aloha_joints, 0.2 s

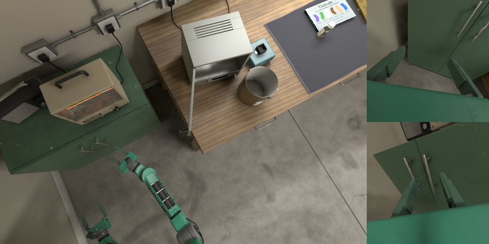R joints -7 -6 24 61 117 -23 72, 651 -80 265, 90 43 -5, 43 -90 0, 52. L joints -14 -21 -24 119 88 22 86, 433 207 184, 96 9 -28, 10 -100 0, 104. Torso joints 310. Base. Camera 399 -392 1435, 15 -10 -98, -53 -85 0
[-0.249, -0.358, -0.421, 2.073, 1.534, 0.386, 1.508, 1.00, -0.121, -0.097, 0.425, 1.063, 2.046, -0.400, 1.260, 0.50, 0.310, 0.000, 0.000, 0.000]

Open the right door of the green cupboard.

[-0.249, -0.364, -0.422, 2.089, 1.563, 0.387, 1.476, 1.00, -0.121, -0.109, 0.443, 1.067, 2.019, -0.396, 1.286, 0.50, 0.284, 0.000, 0.000, 0.000]
